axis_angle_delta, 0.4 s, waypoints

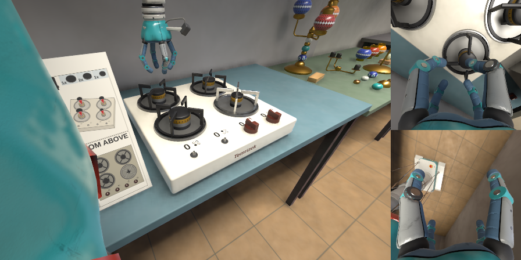R 304 -368 347, 1 1 -100, -49 -87 -1, 126, tips 0 -73 123, 72 0 123, 0 72 123, -72 0 123. L 379 562 168, 0 -1 -100, -12 -99 1, 48, tips 0 31 123, 31 0 123, 0 -31 123, -31 0 123. Base. Head 52 38. Camera 129 67 338, 49 62 -61, 78 -62 0

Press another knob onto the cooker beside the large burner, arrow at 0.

right position: 0.0 0.1 0.0
left position: -0.2 0.1 0.0; gripper: 4.8; thumb: 0.0 -0.1 0.0; index: -0.1 0.0 -0.1; middle: 0.0 0.0 0.0; ring: 0.0 0.0 0.0
base: -9.9 -0.7 5.9
head: -0.1 0.0
